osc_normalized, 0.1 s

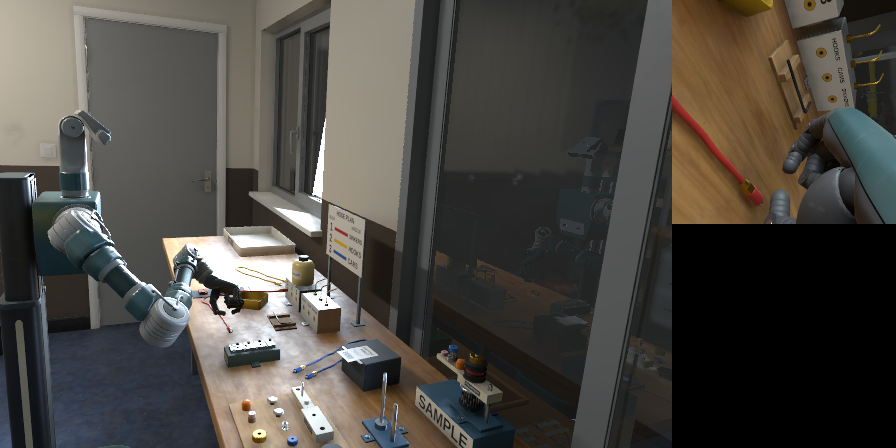R 471 -145 45, 5 -55 -84, 100 7 1, 7, tips 17 31 107, 18 62 108, 7 43 74, -10 41 65, -22 39 60. Base. Camera 192 -1568 653, 39 90 -20, 92 -39 5

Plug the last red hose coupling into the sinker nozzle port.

[-0.003, -0.001, 0.000, -0.004, 0.002, -0.008, 0.86, 0.000, 0.000, 0.000, 0.000, 0.000, 0.000, 0.000, 0.000, 0.000, 0.000, 0.000, 0.000, 0.000, 0.000, 0.000, 0.000, 0.000, 0.000]
